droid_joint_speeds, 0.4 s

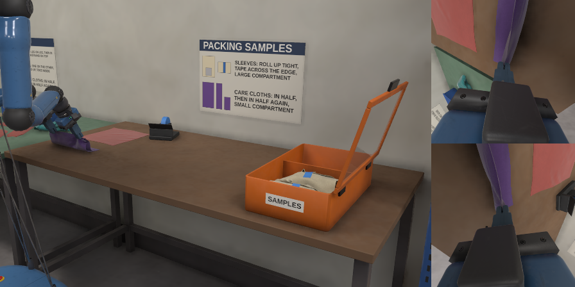R joints -33 -15 116 -16 -77 -57, 409 -75 80, 49 -1 -87, 87 0 49, 2. L joints -26 -18 118 -13 -74 -63, 409 108 78, 49 0 -87, -87 -1 -49, 2. Torso joints 766. Base. Camera -803 -1603 560, 80 53 -27, 55 -83 0

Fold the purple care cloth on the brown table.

[-0.17, -0.16, -0.08, -0.11, 0.20, 0.24, 1.00, -0.13, -0.18, -0.07, -0.10, 0.23, 0.21, 1.00, 0.000, 0.000, 0.000, 0.000]
